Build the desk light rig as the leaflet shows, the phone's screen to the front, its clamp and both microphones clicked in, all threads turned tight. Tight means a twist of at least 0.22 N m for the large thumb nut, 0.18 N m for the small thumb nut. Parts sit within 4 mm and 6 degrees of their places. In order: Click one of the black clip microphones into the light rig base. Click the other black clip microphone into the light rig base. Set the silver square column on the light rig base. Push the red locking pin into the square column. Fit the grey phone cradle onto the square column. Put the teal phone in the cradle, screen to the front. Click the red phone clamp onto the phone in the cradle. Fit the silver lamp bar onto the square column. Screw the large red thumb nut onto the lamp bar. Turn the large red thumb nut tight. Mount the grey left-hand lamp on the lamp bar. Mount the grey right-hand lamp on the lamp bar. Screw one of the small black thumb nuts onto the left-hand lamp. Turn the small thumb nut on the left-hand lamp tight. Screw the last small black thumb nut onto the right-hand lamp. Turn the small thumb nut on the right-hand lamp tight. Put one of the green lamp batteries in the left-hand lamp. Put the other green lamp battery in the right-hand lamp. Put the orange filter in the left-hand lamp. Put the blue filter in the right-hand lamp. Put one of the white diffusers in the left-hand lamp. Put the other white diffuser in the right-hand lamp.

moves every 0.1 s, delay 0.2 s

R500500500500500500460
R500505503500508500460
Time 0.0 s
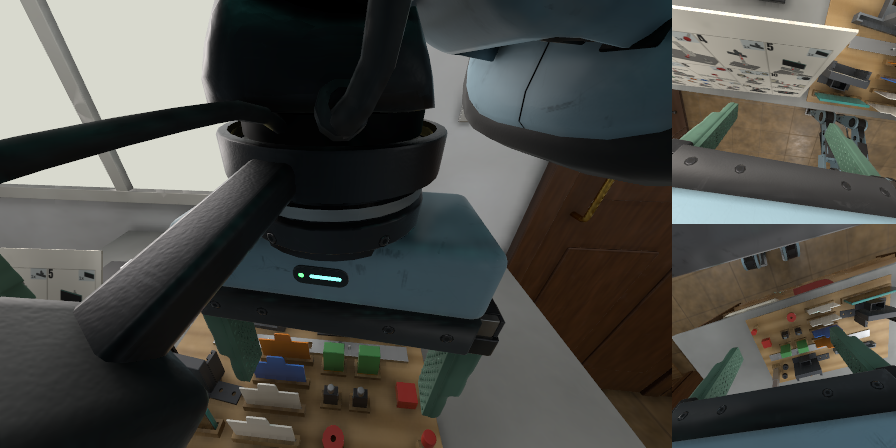C531 R499543270500600500401500515110e575504273 L391557301500600500599500484110e362510230 E510531

R500514507500522500460
R499519510500530500460
R499520511500532500463e502497498
R499519511500532500500e502496497
R500519510500532500500e501497498
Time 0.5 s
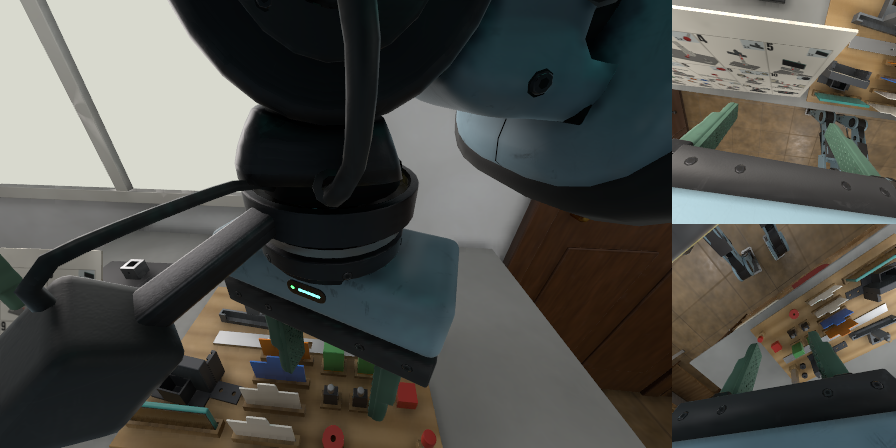C531 R499550274500600500412501547053e575504273 L391557301500600500599500484110e361510230 E510531

R500520510500532500500e500499499
R499520511501532501500e499498499
R499520511501533500500e498498499
R499519511500533500500e497498499
R499520511500532501500e497499500
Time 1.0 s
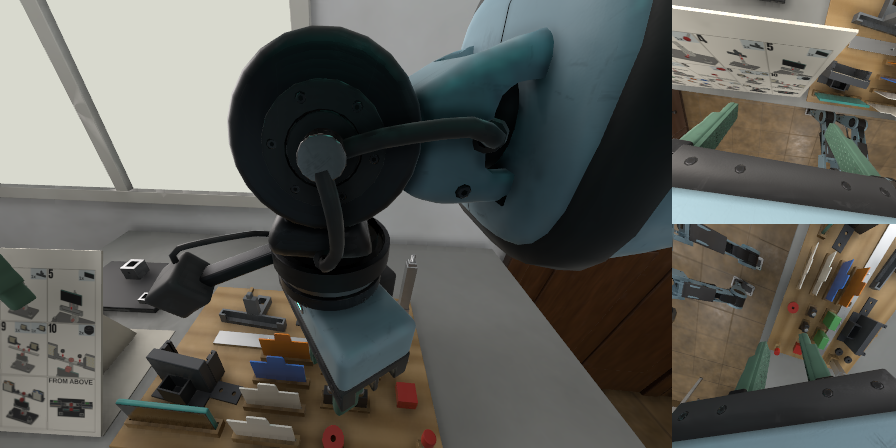C531 R498561280500600500456500590038e575503272 L391557301500600500599500484110e362510230 E510531

R499520511500532500500e497502502
R499520510500532500500e497510507
R499520510500532500500e498510507
R500520511500532500500
R500520511500532500500
